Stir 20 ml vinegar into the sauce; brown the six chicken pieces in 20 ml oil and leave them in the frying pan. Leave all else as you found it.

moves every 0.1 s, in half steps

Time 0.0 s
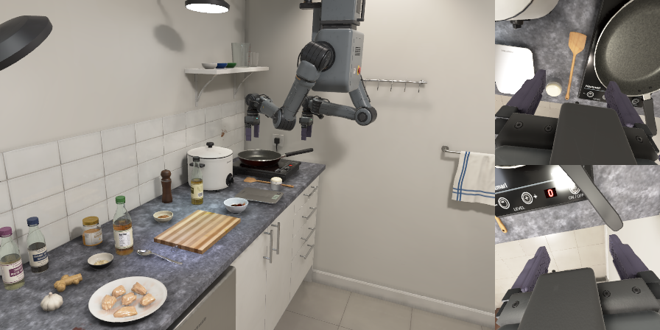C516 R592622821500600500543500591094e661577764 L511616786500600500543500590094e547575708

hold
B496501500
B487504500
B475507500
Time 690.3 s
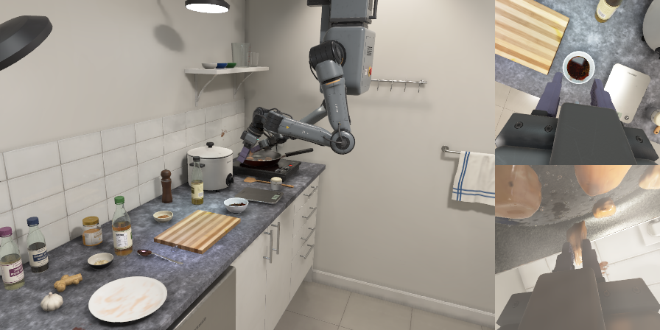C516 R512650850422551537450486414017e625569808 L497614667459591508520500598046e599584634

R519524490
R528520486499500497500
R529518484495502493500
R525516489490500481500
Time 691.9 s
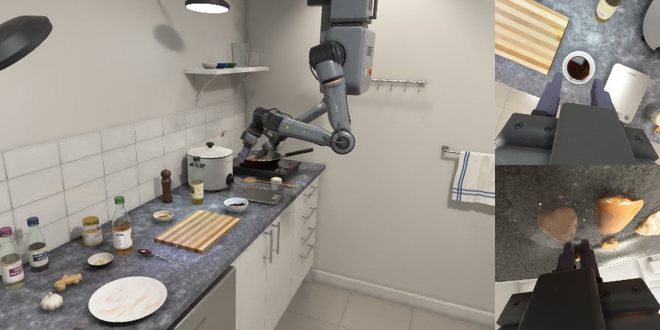C516 R522658845439574529451493413013e627565813 L497614667459591508520500598046e599584634

hold
hold
hold
hold
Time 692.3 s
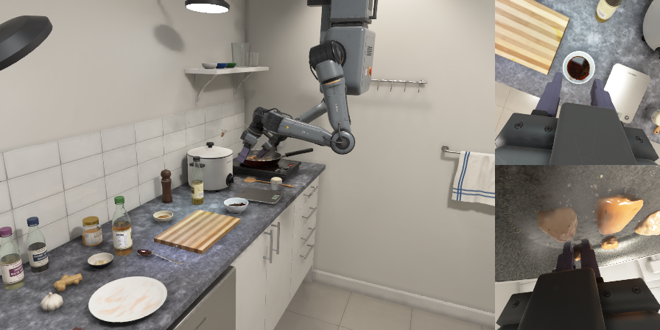C516 R522658845439574529451493413021e627565813 L497614667459591508520500598046e599584634

hold
hold
hold
hold
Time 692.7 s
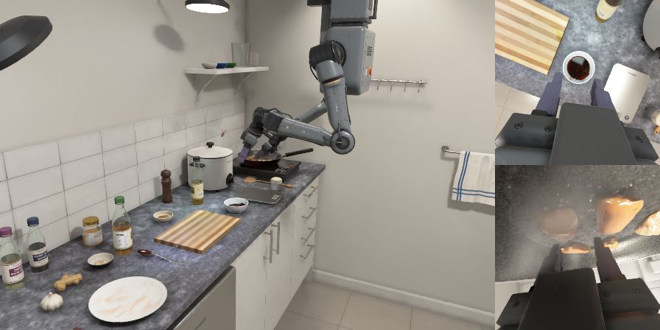C516 R522658845439574529451493413050e627565813 L497614667459591508520500598046e599584634

R504482498
R507458495
R508444493489512503500
R506444485474528510500
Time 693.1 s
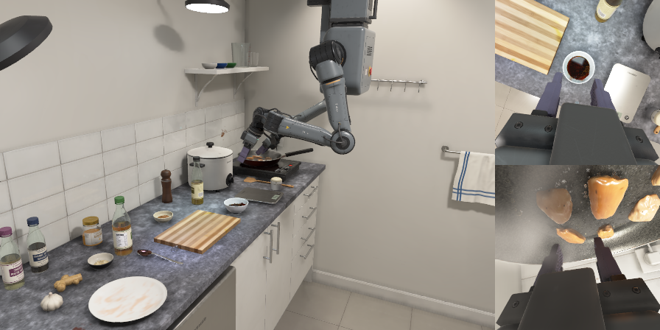C516 R523650844440574529447490416050e632562816 L497614667459591508520500598046e599584634

R498462476458548518500e527514485
R492486470443564523500e512534463
R486500467435572525500e501542453
R485500469435574525500e498544446
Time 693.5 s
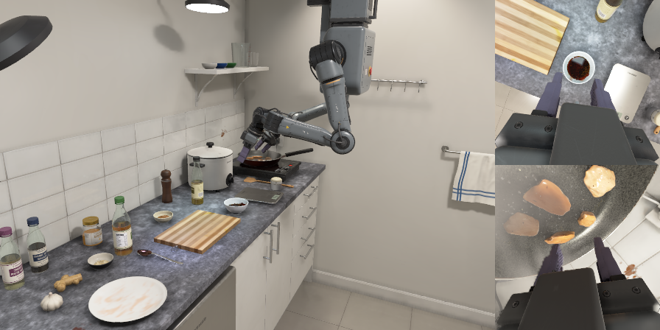C516 R522645839440575526425457450050e636567810 L497614666459591508520500598046e599584634

R487500470436574524500
R487502470434574523500
R487502470434576523500
R487502470435576521500
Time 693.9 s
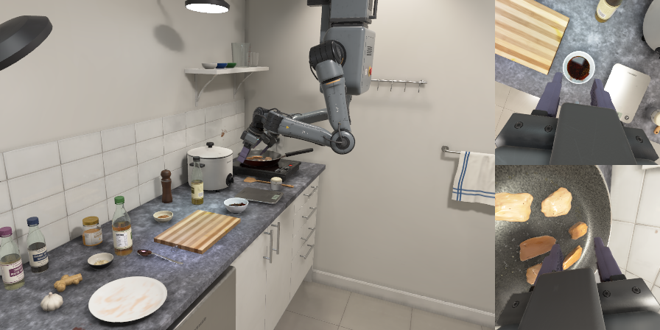C516 R519645831440577522430436532050e634577796 L497614667459591508520500598046e599584634

R485502469434576520500
R484500471435576518500e469536413
R487500470436576516500
R488500468437576517500
